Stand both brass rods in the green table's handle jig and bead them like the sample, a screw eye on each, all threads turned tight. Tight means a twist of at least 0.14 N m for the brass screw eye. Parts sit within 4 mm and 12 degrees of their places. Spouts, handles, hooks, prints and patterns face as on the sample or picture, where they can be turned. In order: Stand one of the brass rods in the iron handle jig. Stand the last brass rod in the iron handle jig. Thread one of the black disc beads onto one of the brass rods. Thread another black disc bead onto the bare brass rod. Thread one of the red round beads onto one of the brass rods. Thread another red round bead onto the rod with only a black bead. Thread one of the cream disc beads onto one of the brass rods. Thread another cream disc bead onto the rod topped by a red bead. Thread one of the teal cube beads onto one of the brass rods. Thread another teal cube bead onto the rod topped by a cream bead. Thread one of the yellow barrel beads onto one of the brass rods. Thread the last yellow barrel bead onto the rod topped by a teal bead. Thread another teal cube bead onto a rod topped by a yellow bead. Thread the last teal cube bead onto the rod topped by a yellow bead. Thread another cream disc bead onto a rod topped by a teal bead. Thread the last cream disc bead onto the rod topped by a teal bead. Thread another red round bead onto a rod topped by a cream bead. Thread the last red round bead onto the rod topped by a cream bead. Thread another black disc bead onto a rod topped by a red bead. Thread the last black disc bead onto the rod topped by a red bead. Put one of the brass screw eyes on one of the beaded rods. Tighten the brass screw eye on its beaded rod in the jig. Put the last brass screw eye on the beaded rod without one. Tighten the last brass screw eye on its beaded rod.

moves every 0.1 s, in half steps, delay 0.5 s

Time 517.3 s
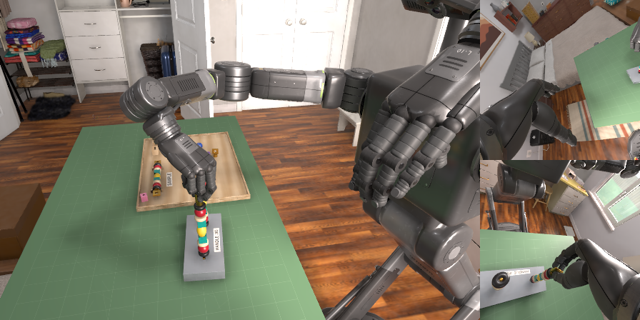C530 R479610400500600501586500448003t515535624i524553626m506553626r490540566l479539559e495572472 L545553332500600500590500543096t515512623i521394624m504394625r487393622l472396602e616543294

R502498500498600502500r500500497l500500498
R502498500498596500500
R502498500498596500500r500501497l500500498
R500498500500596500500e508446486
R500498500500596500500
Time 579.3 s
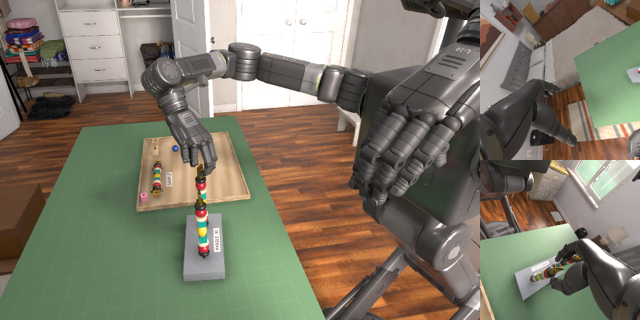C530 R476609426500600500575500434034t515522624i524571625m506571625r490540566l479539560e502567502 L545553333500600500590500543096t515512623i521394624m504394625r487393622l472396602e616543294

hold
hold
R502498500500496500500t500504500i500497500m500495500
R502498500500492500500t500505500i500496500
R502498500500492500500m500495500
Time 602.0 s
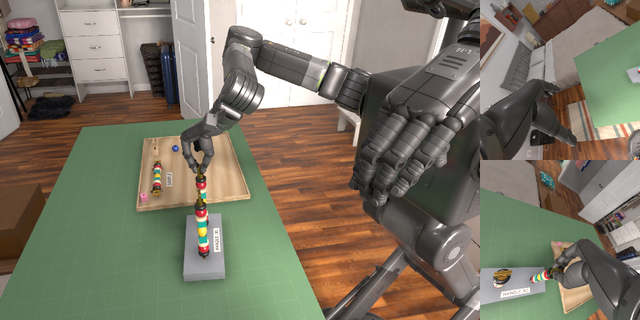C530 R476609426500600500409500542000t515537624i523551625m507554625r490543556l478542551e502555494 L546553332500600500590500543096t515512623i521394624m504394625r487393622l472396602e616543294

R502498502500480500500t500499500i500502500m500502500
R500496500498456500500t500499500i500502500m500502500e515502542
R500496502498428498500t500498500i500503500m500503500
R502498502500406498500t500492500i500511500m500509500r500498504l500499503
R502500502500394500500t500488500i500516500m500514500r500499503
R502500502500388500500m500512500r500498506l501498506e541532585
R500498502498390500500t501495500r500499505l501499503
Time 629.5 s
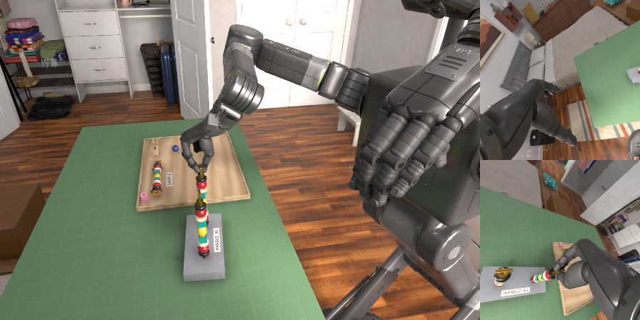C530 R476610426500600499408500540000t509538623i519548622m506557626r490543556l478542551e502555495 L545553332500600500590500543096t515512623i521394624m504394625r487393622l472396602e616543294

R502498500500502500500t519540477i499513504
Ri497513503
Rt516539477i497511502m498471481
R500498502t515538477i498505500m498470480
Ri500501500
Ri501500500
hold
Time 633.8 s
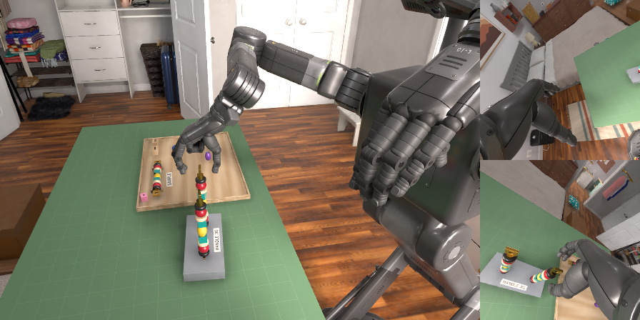C530 R476609426500600500400500505060t515509624i524584626m506584626r490540566l479539559e505557504 L546553332500600500590500543096t515512623i521394624m504394625r487393622l472396602e616543294

R576462516e518470509
R552474512
R526486507
hold
hold
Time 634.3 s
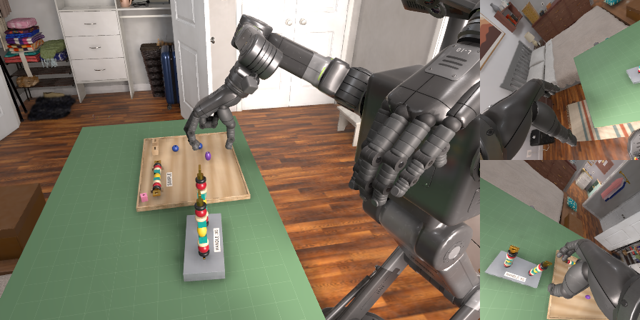C530 R486593428499600500400499505060t515509624i524584626m506584626r490540566l479539559e509549506 L546553332500600500590500543096t515512623i521394624m504394625r487393622l472396602e616543294

hold
hold
hold
Rt501499500i500501500m500499499
Rt500495501i498506501m499488496
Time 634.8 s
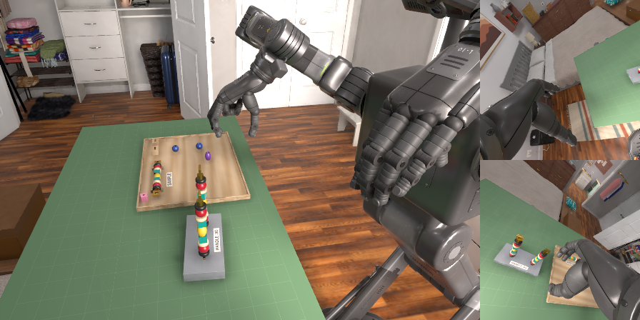C530 R498588430499600500400499505060t515509624i524584626m506584626r490540566l479539559e511545507 L546553332500600500590500543096t515512623i521394624m504394625r487393622l472396602e616543294

Rt500487500i495514500m499470481
Rt500482499i494517499m500465463
Rt501484498i494514497m500475460
R500498500t500491498i496507498
Rt500497499
Rm501499494
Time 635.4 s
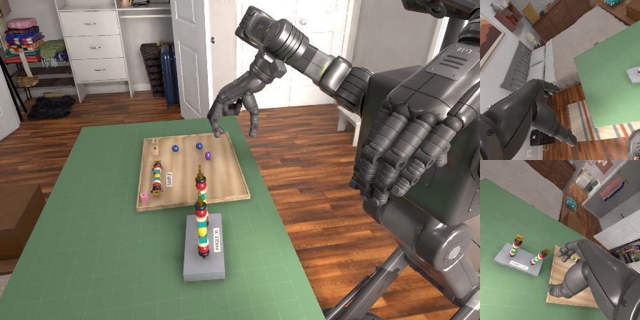C530 R497588430500600500400500505061t515506625i523589626m506575622r490540566l479539559e511545507 L546553333500600500590500543096t515512623i521394624m504394625r487393622l472396602e616543294

Rm501500495
R496512510496500500500t500510502i500495502
R491536528488502500500t500516502i500489502
R482566547478504501500t500515501i500489501
R478586561470504501500t500510500i500488500
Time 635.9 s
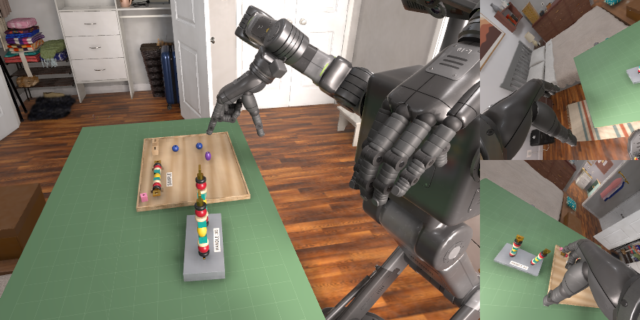C530 R497588430500600500400500505072t515488623i515606624m506543579r490540566l479539559e511545507 L546553333500600500590500543096t515512623i521394624m504394625r487393622l472396602e616543294

R470598559466504503500t500509500i500489500
R462606549464504503500t500512500i500488500
R453608529464504503500t500511500i500489500
R446606506464504503500t500509500i500489500
R442604486466504503500t500508500i500490500
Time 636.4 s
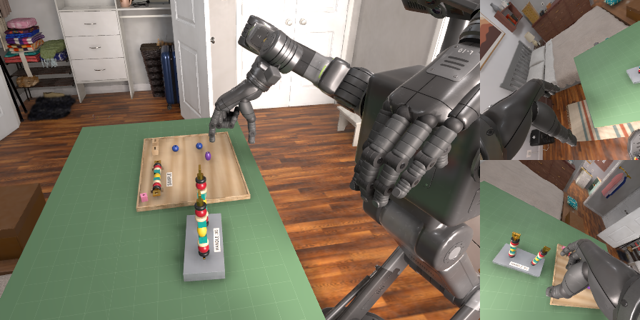C530 R495596435499600491400500507050t515504625i515594626m507543574r490540566l479539559e513552515 L546553332500600500590500543096t515512623i521394624m504394625r487393622l472396602e616543294

R443600472470504503500t501508498i501490498m500500499r500501499
R455588463478502503500t500499500i500498500m499500500r500501500e467510473
R471572455488502502500t500499500i499500500
R485546458494500502500t501514497i501486497m500500499r500500499l500501499
R495522474t500502500i499500500m500500501r500500501l500500501
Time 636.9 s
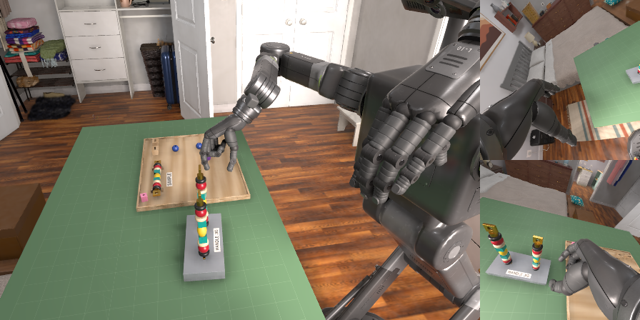C530 R485621442497592462400500510026t515519625i515575626m507543574r490540566l479539559e527573535 L546553333500600500590500543096t515512623i521394624m504394625r487393622l472396602e616543294

Rl500500501
hold
hold
R498500490500502500500
R497502480500504500500
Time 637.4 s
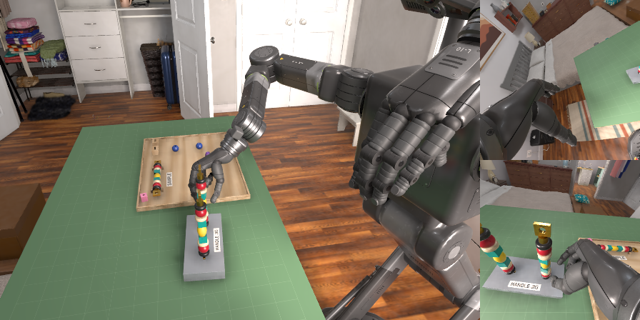C530 R477638433495587450401500511009t516529623i516563624m506543573r490541565l479539559e521577529 L546553333500600500590500543096t515512623i521394624m504394625r487393622l472396602e616543294

R497504474500504500500
R497504476
R499502480
R498502486
hold
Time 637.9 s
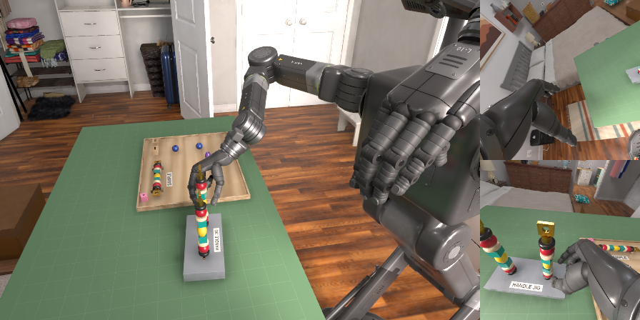C530 R477639432494586450401500512018t515524624i515570625m506543575r490541566l479539560e520577528 L546553333500600500590500543096t515512623i521394624m504394625r487393622l472396602e616543294

hold
hold
Rt500503500i500498500
Rt500505500i500495500
Rt500505500
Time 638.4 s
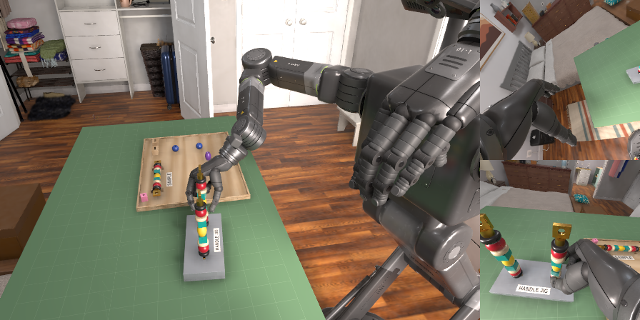C530 R476640427493586450401500513018t515524624i515570625m506543575r490541566l479539560e515577523 L546553333500600500590500543096t515512623i521394624m504394625r487393622l472396602e616543294

Rt500505500i500495500
Rt499504500i500495500
Rt499504500i500495500
Rt500504500i501495500
Rt500501499i500498499
Rt501506498i501494498m500500498r500500498l500500499
Rt501510497i501490497m500500497r500500497l501500497
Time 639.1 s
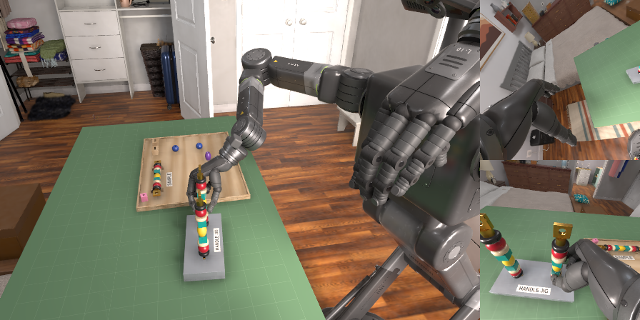C530 R476640427493586450401500513010t515529624i515566625m506543575r490541566l479539560e514577523 L546553333500600500590500543096t515512623i521394624m504394625r487393622l472396602e616543294

Rt501512497i501490497m500500497
R500498500500492500500i501490497m500500497r500500497l501501497
R500498500500484500500m500500497r500500497l501500497
R498498502500478500500i502490497m500500497l500500498
R498498500500476500500m500500497r499500497l500500498
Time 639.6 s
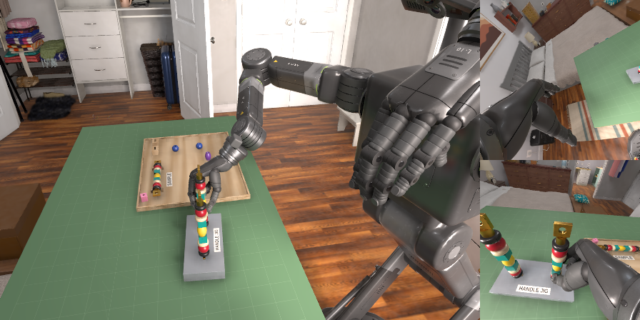C530 R476640427493586450401500513006t515532624i515562625m506543574r490541565l479539559e514577523 L546553333500600500590500543096t515512623i521394624m504394625r487393622l472396602e616543294

R498498500500476500500
R498498500500480500500m500500497r500501497l500501498
R498498500500486500500
Rm500500497r500501498l500501498
hold
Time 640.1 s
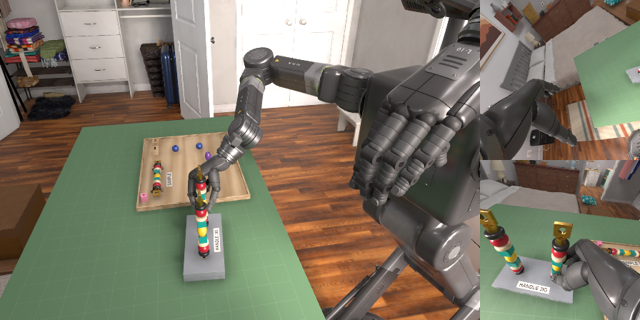C530 R476640427499586450400500503005t515532624i516561625m506544569r491540561l479539555e516577524 L546553333500600500590500543096t515512623i521394624m504394625r487393622l472396602e616543294

Rm500501498r499501498l500501499
hold
R500498500500496500500
R500498498500488500500
R498498500500480500500e502486502
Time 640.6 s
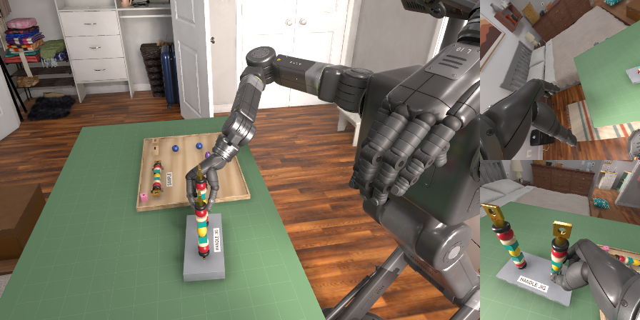C530 R476640427505587450400500491006t516532624i516561625m506544564r490541557l479541552e518577527 L546553333500600500590500543096t515512623i521394624m504394625r487393622l472396602e616543294

R498498498500476500500
R498498500500480500500
hold
R500498500
hold
hold
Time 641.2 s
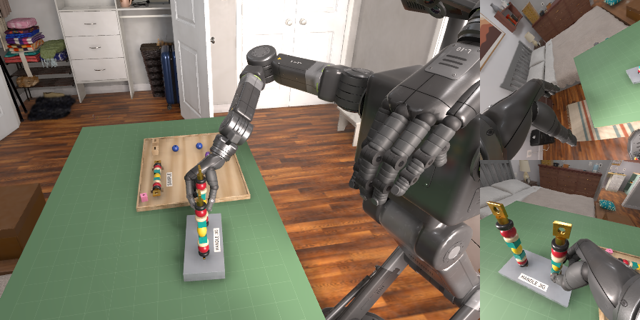C530 R476640427509587451402500482006t517532624i516561625m506545563r490542556l478541551e518576527 L546553333500600500590500543096t515512623i521394624m504394625r487393622l472396602e616543294

R500498500500502500500t499506498i501495498
R500498500500506500500t501500500i500499500
R500496506500510500500t500499500i500501500
R502496512500510500500t500499500i500502500
R499494524500508500500t500498500i500502500
R499490532500506500500t500498500i500503500
R500480548500506500500t499492500i500508500m500500502r500500503l500499502
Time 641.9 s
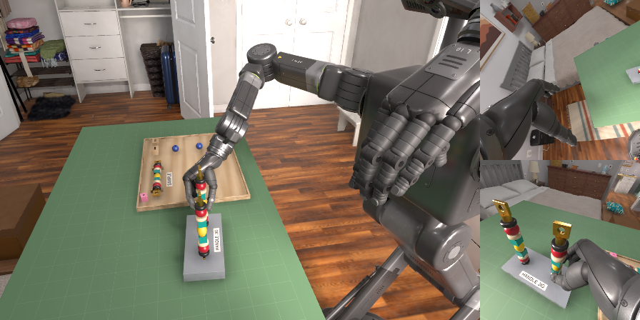C530 R476640427512587451403500477007t517531625i516561625m506545563r490542556l478541551e519574527 L546553333500600500590500543096t515512623i521394624m504394625r487393622l472396602e616543294

R506470562500504500500t498493500i499508500m500497505r500499504l501498505
R516454573500506500500m500498508r501497504l500499504
R524442577500508500500m500499507r500499505
R528442567500508500500m500501505r500500504l500500502
R524452553500506500500r500501503
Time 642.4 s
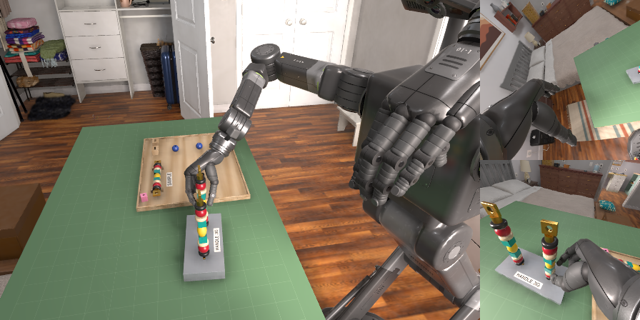C530 R475638432508587451401500483012t517528625i516565625m506545563r490542556l478541551e522575530 L546553333500600500590500543096t515512623i521394624m504394625r487393622l472396602e616543294

R515472528r500500502
R504488512500502498500r500500502l500500502
Rm500500501
Rl501500501
Rl501500501
